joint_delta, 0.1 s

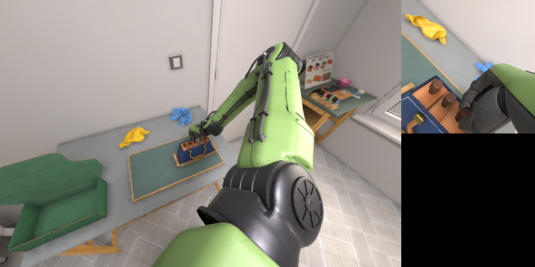R joints -54 113 118 -36 121, 430 -391 161, 4 -2 -100, 98 -17 4, 8, tips 14 35 124, 24 60 125, 7 57 125, -10 43 56. Torso joints 793. Base. Head -49 49. Camera 102 -59 745, 44 -50 -75, -75 -66 0

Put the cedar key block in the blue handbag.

R498503499500503499t500499500i500500500m500501500r500500500 B500500500
